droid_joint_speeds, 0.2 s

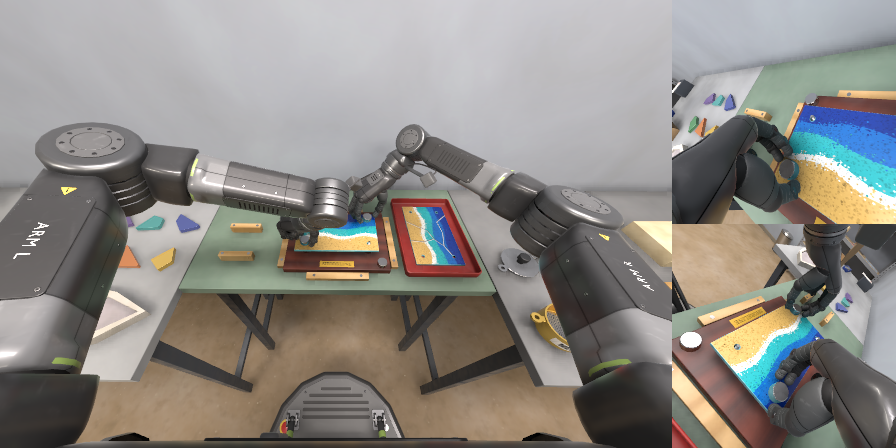R joints 82 26 -81 63 115 -79 -75, 532 -90 66, 0 0 -100, -29 96 0, 31, tips 15 24 124, 24 70 125, 6 70 125, -10 40 66, -21 39 60. L joints 99 17 -108 106 68 -100 139, 451 81 67, 0 -1 -100, -64 -77 0, 31, tips 15 -24 124, 24 -70 126, 6 -69 125, -10 -41 65, -21 -39 60. Torso joints 298. Base. Head 0 46. Camera 91 -1 527, 66 0 -75, 0 -100 0

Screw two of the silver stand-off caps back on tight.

[0.14, -0.58, -0.06, -0.92, 0.06, -1.01, -1.46, 0.68, 0.000, 0.000, 0.000, 0.000, 0.000, 0.000, 0.000, 0.000, 0.000, 0.000, 0.000, 0.000, 0.000, 0.000, 0.000, 0.22, -0.40, -0.24, -0.65, 1.01, -0.14, 1.00, 0.68, 0.000, 0.000, 0.000, 0.000, 0.000, 0.000, 0.000, 0.000, 0.000, 0.000, 0.000, 0.000, 0.000, 0.000, 0.000, -0.016, 0.000, 0.000, 0.00, 0.00, 0.00]
